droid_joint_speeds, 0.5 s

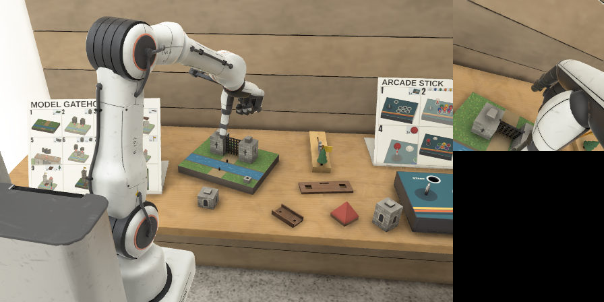R joints 17 6 113 13 24 -19, 658 -119 169, 12 11 -99, 96 -28 8, 99, tips 21 -16 175, 22 148 176, 9 61 106, -14 57 94, -30 56 84. Torso joints 457. Base. Camera -521 -351 794, 83 18 -53, 21 -98 -1

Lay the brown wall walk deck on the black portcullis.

[0.01, -0.05, 0.09, -0.98, -0.09, 1.49, 0.51, 0.000, 0.050, 0.003, -0.001, -0.044, 0.004, 0.000, 0.000, 0.000, 0.000, 0.000, 0.000, 0.000, 0.000, 0.000, 0.000, 0.000, 0.000, 0.000]
